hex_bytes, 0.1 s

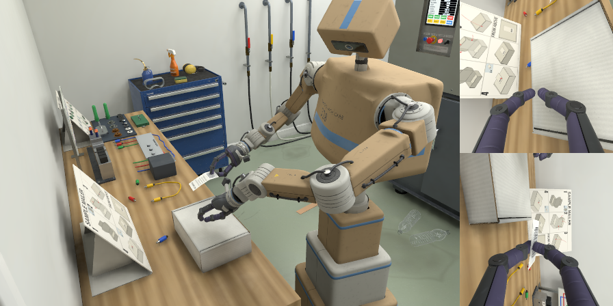R -118 699 1214, -76 29 -58, -32 -94 -5, 0, tips 0 -11 148, 0 1 144. L -133 717 944, -67 68 30, 74 56 38, 3, tips 0 10 146, 0 -9 147. Base. Camera 865, -3 45 89, 100 7 0

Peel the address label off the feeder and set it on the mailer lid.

8E98218B581E81C7E1FFF800800800800800800800800800800800800F9E800800800800800800800800800
